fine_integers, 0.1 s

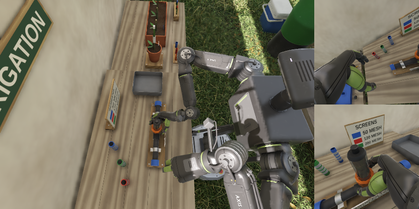R 495 -6 104, 48 51 -71, 72 -69 -1, 70, tips 15 4 124, 24 89 125, 7 89 125, -10 40 66, -21 39 60. L 418 218 364, 0 0 -100, -99 -17 0, 68, tips 15 -6 125, 24 -88 126, 7 -88 125, -10 -40 66, -22 -39 59. Base. Camera 504 276 983, -1 -44 -90, -100 1 1
49474,-560,10441,-24412,-10324,-9983,6991,1534,438,12447,2409,8935,12544,675,8924,12535,-980,4012,6609,-2112,3883,5969,41768,21836,36412,-23993,20227,-11,6768,1516,-563,12476,2361,-8839,12570,658,-8825,12526,-987,-4017,6606,-2162,-3944,5918,0,0,0

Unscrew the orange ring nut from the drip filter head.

49582,-445,10426,-27319,-5371,-11161,6966,1534,460,12448,2411,8919,12545,675,8958,12531,-985,4024,6529,-2081,3871,5979,41766,21841,36347,-23998,20233,-19,6806,1524,-540,12474,2364,-8858,12569,681,-8821,12532,-1014,-4028,6653,-2145,-3950,5910,5,11,-2
